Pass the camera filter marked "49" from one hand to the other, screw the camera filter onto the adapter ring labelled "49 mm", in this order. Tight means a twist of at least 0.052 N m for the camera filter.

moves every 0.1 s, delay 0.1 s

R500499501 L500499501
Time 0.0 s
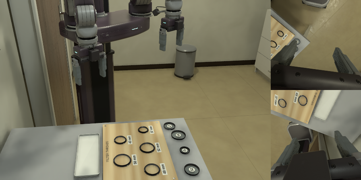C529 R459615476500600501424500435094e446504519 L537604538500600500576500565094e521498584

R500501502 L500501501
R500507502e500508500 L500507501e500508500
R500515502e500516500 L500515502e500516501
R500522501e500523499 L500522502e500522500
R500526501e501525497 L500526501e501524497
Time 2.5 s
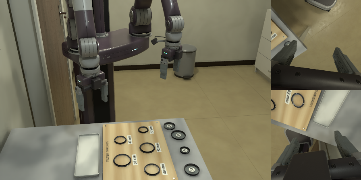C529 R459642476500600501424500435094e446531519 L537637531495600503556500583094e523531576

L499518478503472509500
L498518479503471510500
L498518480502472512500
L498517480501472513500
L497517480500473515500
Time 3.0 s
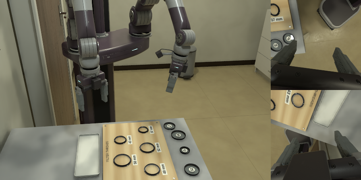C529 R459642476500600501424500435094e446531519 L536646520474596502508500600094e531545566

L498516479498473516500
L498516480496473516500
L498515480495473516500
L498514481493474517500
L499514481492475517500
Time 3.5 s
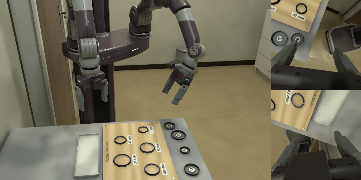C529 R459642476500600501424500435094e446531519 L535655509451585479461500592094e540557563

L500513481490475516500
L500513482488475516500
L501513483486475515500
L502511483486476514500
L502510486487479511500
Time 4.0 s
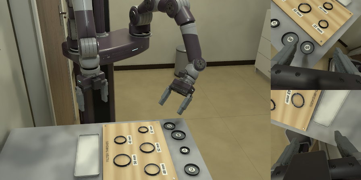C529 R459642476500600501424500435094e446531519 L535662498447562442426500567094e546568564

L502508489488482509500
L502505492490487506500
Re500501498 L502503496493492504500e497516505
L501501499496496502500e497511505
hold
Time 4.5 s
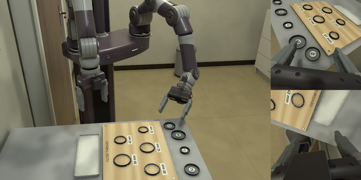C529 R459642476500600501424500435094e446531519 L536665494455547424414500551094e546577566

hold
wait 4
L499498502
hold
hold
hold
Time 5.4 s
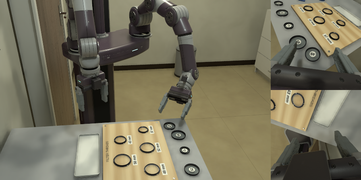C529 R459642476500600501424500435094e446531519 L536664494455547424414500551094e545576566

L500502499500500500477
L499505498500501500465
L498509495
L497512493500502500500
L497514493
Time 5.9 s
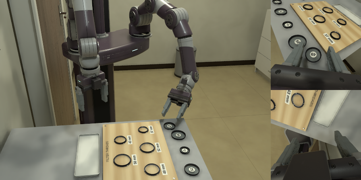C529 R459642476500600501424500435094e446531519 L535668492454547425415500552059e545581564

L498513495500501500500
L499511497
L500509499
L500507501
L500504501
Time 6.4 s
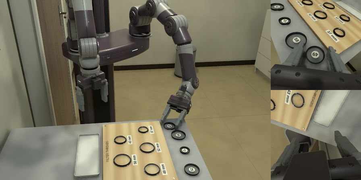C529 R459642476500600501424500435094e446531519 L535674490453547425415500553059e545587563

hold
R500499501 L499499501500500500488
R505499498
R511499494499499499500
R521498488498498498500 L501496501
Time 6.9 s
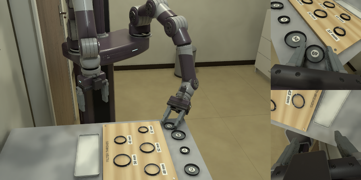C529 R461642475500600501425500434094e447532519 L534675490453547425415500553050e545588563

R529498483497497498500 L500491500
R538497478496496497500 L499484497500500500496
R544497476496495496500 L497479493
R546497475496494496500 L494477482500500500500
R548498476495494495500 L490479471500499500500
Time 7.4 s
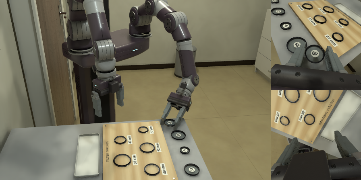C529 R481641464505600496430500429094e456537514 L533667486453547425415500553050e543581562

R549499476494493494500 L487481462500498500500
R549500478494493494500 L485482458499497499500
R550501482494492493500 L486482457499497499500
R550503487493490491500 L487483461
R546505494493489490500 L490486471499498500500
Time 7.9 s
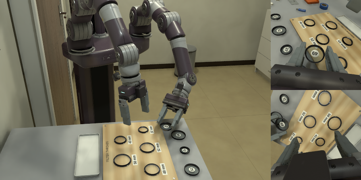C529 R506643453517598488440500420094e466546510 L526658465456548424414500550050e535582555

R540505499493490491500 L493490481
R528504503494492492500 L497495491
R518503505496494494500
R508501504
hold
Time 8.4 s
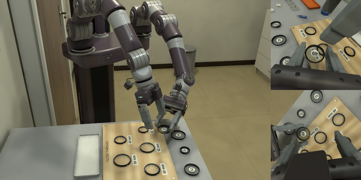C529 R519645454529594484451500413094e470549510 L525656459457547423413500549050e532583553

R500499501
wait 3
R499498502
R499498503
hold
hold
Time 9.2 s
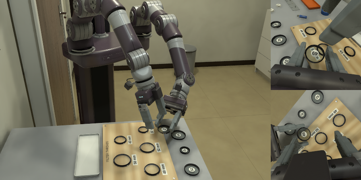C529 R519645454530594484451500413094e470549510 L525656459457547423413500549050e533583553

hold
R502501502499500500493
R504503504499500500487
R506507507
R508511508500500499493
R510514510
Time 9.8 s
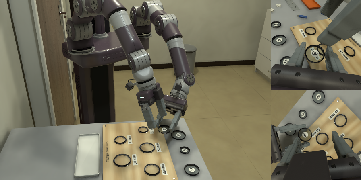C529 R521648456530594483451500413074e472551511 L525656459457547423413500549050e533583553

R511514510500500499494
R511514510
R511514510499500499495
R509513508
R508511507
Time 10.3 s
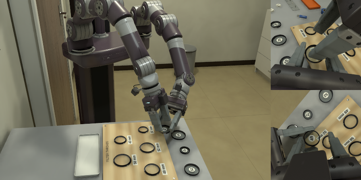C529 R527656460531594483451500413063e476555511 L525656459457547423413500549050e533583553

R507508505
R505507503
R503505502
R502503502500500500497
hold
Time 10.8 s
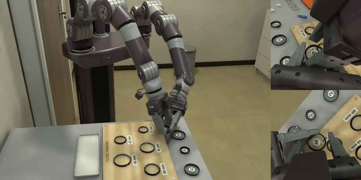C529 R530660462531594483451500413063e478558511 L525656459457547423413500549050e533583553

hold
hold
R499499501500499500487
hold
hold
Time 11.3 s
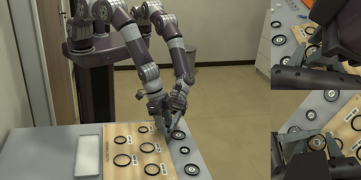C529 R530660462531594483451501413050e478559511 L525656459457547423413500549050e532583553

hold
R500499502499500500496 L500498502500500500500
hold
hold
hold
L500498501500500500518
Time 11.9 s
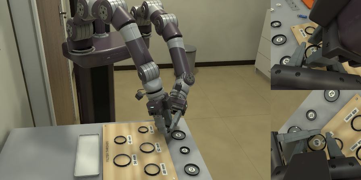C529 R530660462531593483451500413051e478558511 L525656460457547423413500549050e533583553

hold
hold
hold
R499498499 L500500503
R498498497 L501499505
R495497492 L504498509
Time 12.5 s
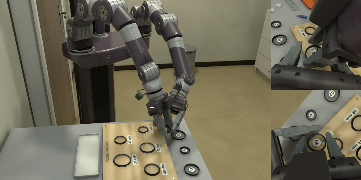C529 R529660461531594483451500413051e478558511 L525656460457547423413500549068e533582553

R492496485 L507497515
R488496476 L509496519
R486498468 L511493520
R484500459 L509492518
R483504452 L506492514
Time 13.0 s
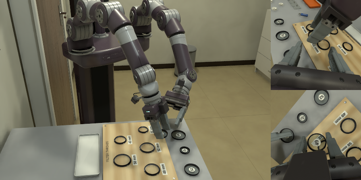C529 R524659449531594483451500413051e474564503 L529654468457547423413500549068e536576557

R483507452 L504494508
R485509457499501501500
R489509466 L500498502
R492507477
R496503488499500500500
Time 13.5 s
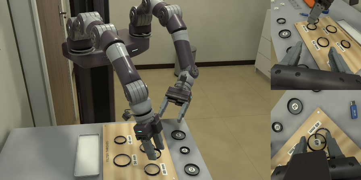C529 R518664427530594484451500413051e470583493 L531652470457547423413500549068e537574558

hold
hold
R500499502
hold
R499501502
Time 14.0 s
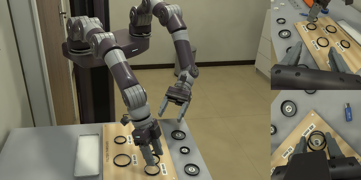C529 R517665425530594483451500413050e469586493 L531652470457547423413500549068e537574558

R500503502
R500508502
R500513502
R500516502
R500515502
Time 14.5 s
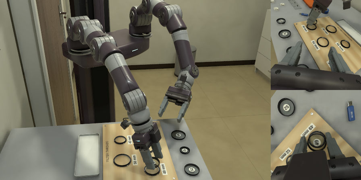C529 R517670425530594483451500413050e470591493 L531652470457547423413500549068e537574558

R500511502
R500507502
R500504502
R499502502
R500500502
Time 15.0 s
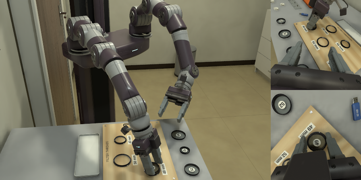C529 R517675425530594483451500413051e470596493 L531652470457547423413500549068e537574558

hold
R499500502500504499500
R499500501499512498500
R498500500498524498500
R497499499497537497500
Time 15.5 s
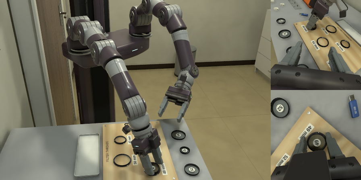C529 R517675425528593476436500423051e470591494 L531652471457547423413500549068e537574558

R496499499496545496500
R495499500496548496500
R495499501496548497500
R495499502495549498500
R495499503495546498500
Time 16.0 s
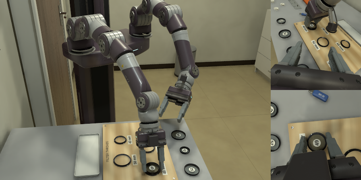C529 R515675424500589454400499496051e479588500 L531652470457547423413500549068e537574558

R496499503495535499500
R497499503497522499500
R498499503499511499500
hold
hold
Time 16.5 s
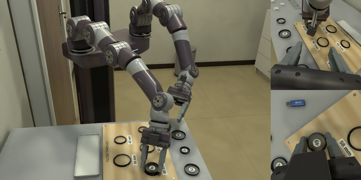C529 R514674424484587453406500533051e482598502 L531652470457547423413500549068e537574558

R499499503500500500510
hold
hold
hold
hold
R500498501500493500500
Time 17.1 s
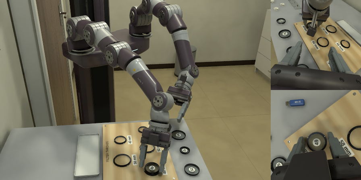C529 R514675424484587453406500533061e482598502 L531652471457547423413500549068e537574558

R502498501500482500500
R503498501499467500500
R503498503500455500500
R502498503500455500500
R501498502500464500500
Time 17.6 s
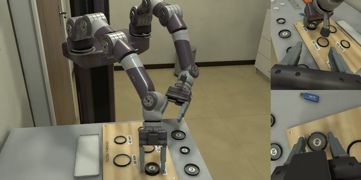C529 R515675425509587451402500482061e476583500 L531652470457547423413500549068e537574558

R501499502500470500500
R502498502500472500500
R501498502500471500500e487501490
R501499502500469500500
R502498503500467499500
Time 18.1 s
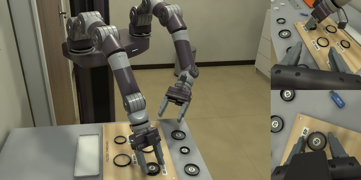C529 R516675425532587463425499433061e469581494 L531652470457547423413500549068e537574558

R503499504500467499500
R502498503500469499500
R501498503500477499486
R501498503500488499500
R500499502
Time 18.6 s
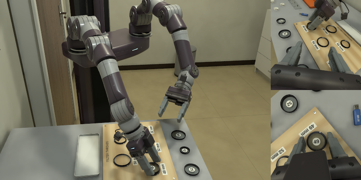C529 R517674426547587483466500406050e464590491 L531652470457547423413500549068e537574558

hold
R500499501500504500500
R500499501500509500500
R499499500500519500500
R499499499500531500500
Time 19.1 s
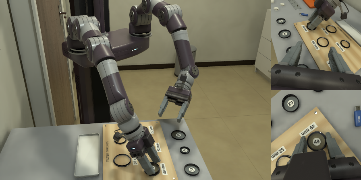C529 R517674426546587479459500409051e466587492 L531652470457547423413500549068e537574558

R498499499500536500500
R498499499500533499500
R499499499501528499500
R499499500501526499500
R499499500500526498500e514501504 Le500501501
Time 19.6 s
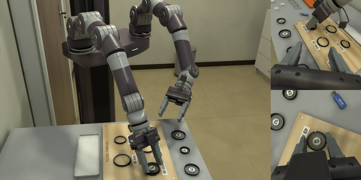C529 R516674425526587458416499446051e473579496 L531652470457547423413500549068e537574558

R499499499500528498500
R499499499500530498500
R498499500500532499500
R497499500500536499500
R497499500500537498500
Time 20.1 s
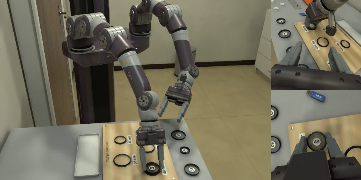C529 R515674425501587450400499497051e481586500 L531652470457547423413500549068e537574558

R498499501499528498500
R498499501499517499510
R499499501499508499500e502517500
hold
L500499501
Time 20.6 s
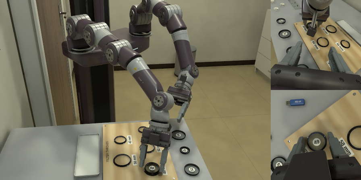C529 R514675424483587453406500533061e483596501 L531652470457547423413500549068e537574558

R500498501500496500500
R500499501500486500500
R501498500500474500500
R502498502500459500500
R502498503500454500500
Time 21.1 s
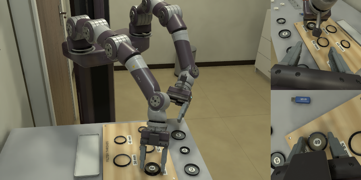C529 R515675424496587450400500507061e480585500 L531652470457547423413500549068e537574558

R501498503499461500500
R501498502499470500500
R501498502500473500500
R501499502500474500500
R502499502500471500500
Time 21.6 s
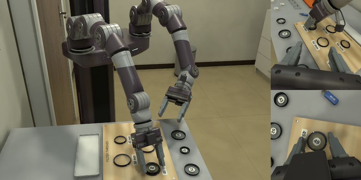C529 R516675425526587458415500447061e472578495 L531652470457547423413500549068e537574558

R502498503500468500500
R502497503500466499500
R503498503500468499500
R502499504500471499486
R501499503500480499500
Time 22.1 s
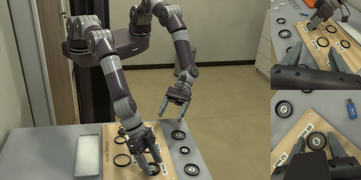C529 R517675426544587478455500410061e465586491 L531652470457547423413500549068e537574558

R500498502
hold
hold
R500498501500505500500
R500499500500511500500
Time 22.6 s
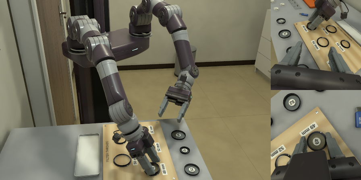C529 R517675426548586483466500406051e465588491 L531652470457547423413500549068e537574558

R500499499500523500500
R499499499500534500500
R499499498500536500500
R499499498500531499500
R499499499500527499500
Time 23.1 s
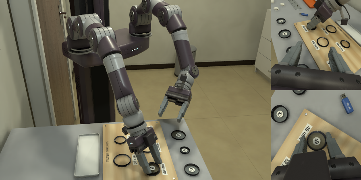C529 R516675426533587464426500432051e471579494 L531652471457547423413500549068e537574558

R500498499500527499500
R500499498500528499500
R500499498500529498500
R499499498499531498500
R498499499499535498500
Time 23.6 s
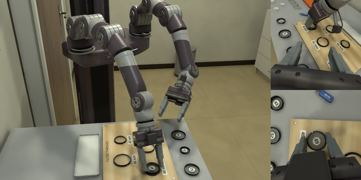C529 R515675425511587452403499477051e478582498 L531652470457547423413500549068e537574558

R497499499499539499500
R497499500499534499500
R498499500499524498500
R499499500499513498500
R499499500499505499500
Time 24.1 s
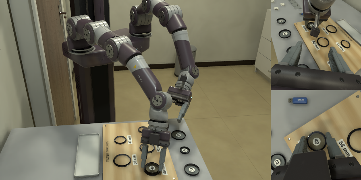C529 R514674425484587453405499531050e483595501 L531652470457547423413500549068e537574558

hold
hold
R499499500500500500511
hold
hold
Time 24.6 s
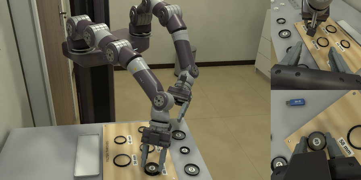C529 R514674424483587453406500533061e483597501 L531652470457547423413500549068e537574558

R500499502499493500500
R501498502499482500500
R502497502499467500500
R502498502500455500500
R502498503500455500500
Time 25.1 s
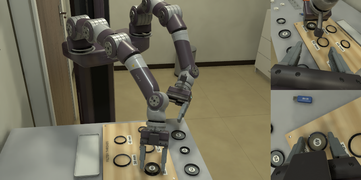C529 R515675424500586450400500500061e479583499 L531652470457547423413500549068e537574558

R502498502500464500500
R501499502500471500500
R501499502500474500500
R501499502500472500500
R502498502500469500500
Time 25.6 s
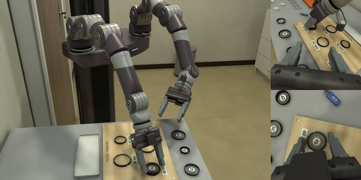C529 R516675425528587459418499443061e472579494 L531652470457547423413500549068e537574558

R503497503500466499500
R503498504500466499500
R502499503500469499500
R501498503500476499485
R500498503500487499500
